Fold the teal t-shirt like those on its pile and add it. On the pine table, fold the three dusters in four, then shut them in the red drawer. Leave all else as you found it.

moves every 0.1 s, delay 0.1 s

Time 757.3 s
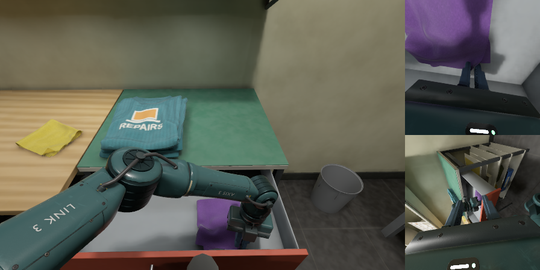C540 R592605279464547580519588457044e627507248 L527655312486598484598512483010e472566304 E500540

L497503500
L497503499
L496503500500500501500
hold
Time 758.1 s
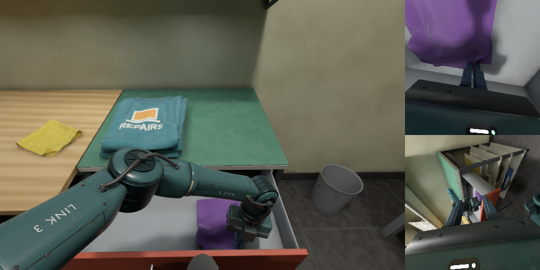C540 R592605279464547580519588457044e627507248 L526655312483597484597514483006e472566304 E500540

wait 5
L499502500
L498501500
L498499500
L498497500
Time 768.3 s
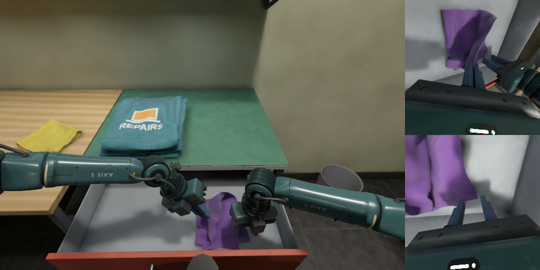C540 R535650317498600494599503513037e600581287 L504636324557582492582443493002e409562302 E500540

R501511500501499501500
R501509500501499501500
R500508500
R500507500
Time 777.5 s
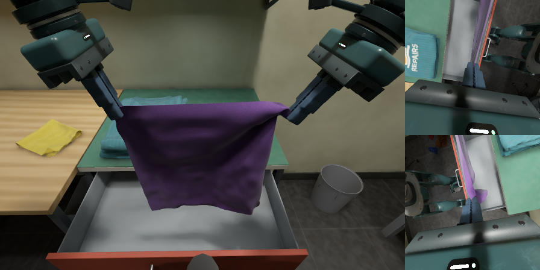C540 R538547319453588501503500600002e616542287 L466546320526597499500499400002e389517287 E500540

hold
hold
hold
hold
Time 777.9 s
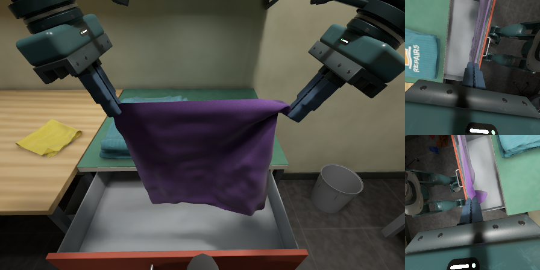C540 R538546319453588501502500600002e616541287 L465545320526597499498499400002e389516287 E500540

hold
hold
hold
hold
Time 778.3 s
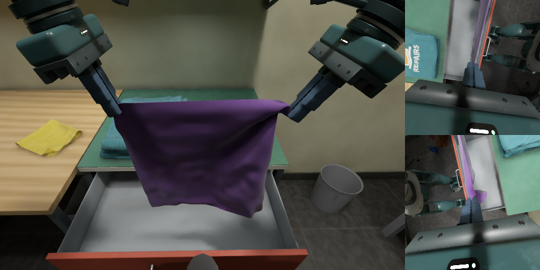C540 R538546319453588501502500600002e616541287 L465545320526597499499499400002e389516287 E500540

hold
hold
hold
hold
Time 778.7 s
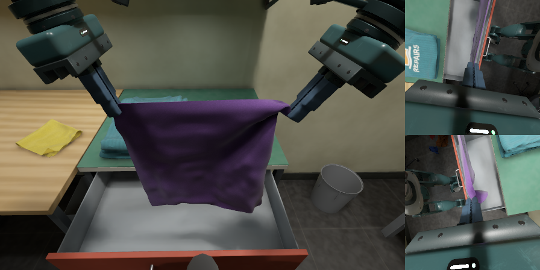C540 R538546319453588501502500600002e616541287 L465545320526597499499499400002e389516287 E500540

hold
hold
hold
hold
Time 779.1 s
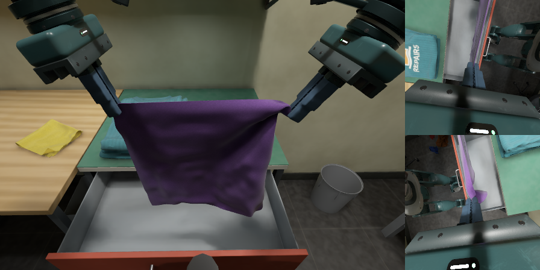C540 R538546319453588501502500600002e616541287 L465545320526597499499499400002e389516287 E500540

hold
hold
hold
hold
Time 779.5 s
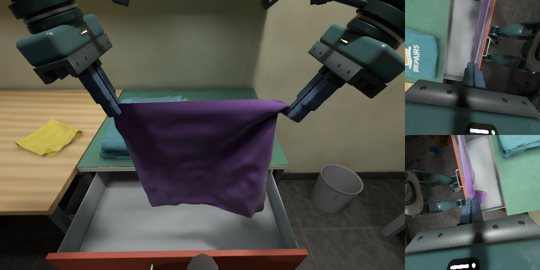C540 R538546319453588501502500600002e616541287 L465545320526597499499499400002e389516287 E500540

hold
hold
hold
hold
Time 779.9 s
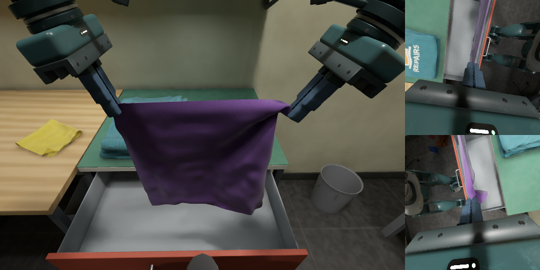C540 R538546319453588501502500600002e616541287 L465545320526597499499499400002e389516287 E500540

hold
hold
R500504501500500502500 L500498500
R499509501500500504500 L502496500
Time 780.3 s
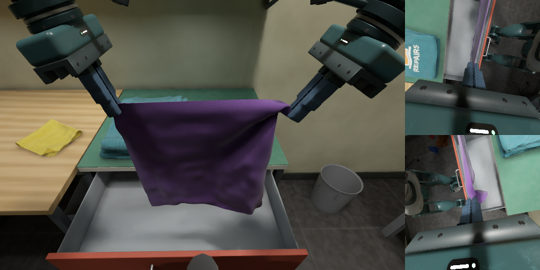C540 R538546319453588501502500600002e616541287 L465545320526597499499499400002e389516287 E500540

R498517501500500508500 L504494500
R497523501500500512500 L505492500
R496526501500500513500 L506491500
R495525501501500513500 L506491500501501500500
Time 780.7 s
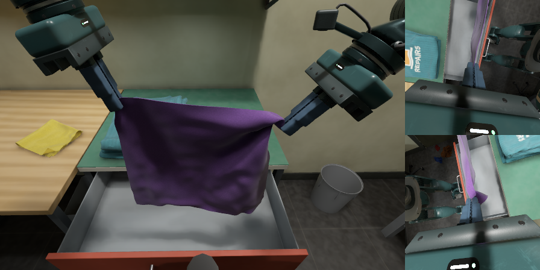C540 R537555319441581501502500600002e620548282 L467542320526597499499499400002e391515287 E500540

R494525501501500513500 L505492501
R494524500500500513500 L505492501
R493522501500500513500 L505492500
R493522501500500513500 L505493500
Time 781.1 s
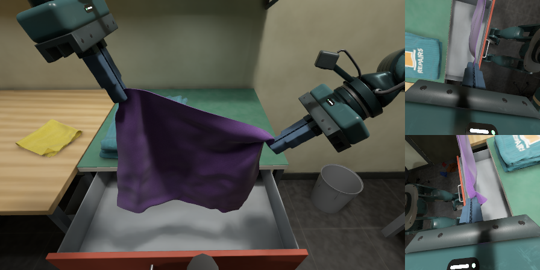C540 R534566319426568502502500600002e625556272 L470538321526597500498500400002e393513289 E500540

R493522501500500512500 L505494500
R492520501500500511500 L504494500500500501500
R490520500500500510500e501510491 L504494500
R489520500500500510500 L504495501500500501500
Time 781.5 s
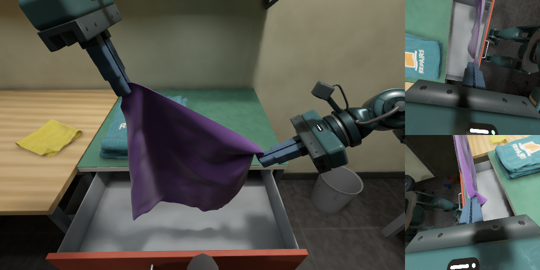C540 R531575320415553501502500600002e626562266 L472536321525597500498500400002e395511290 E500540

R487519501500500509500 L503495501
R485518501500500509500 L503495500500500501500
R483519500500500509500 L503495500
R482518500500500509500 L504495500500500501500
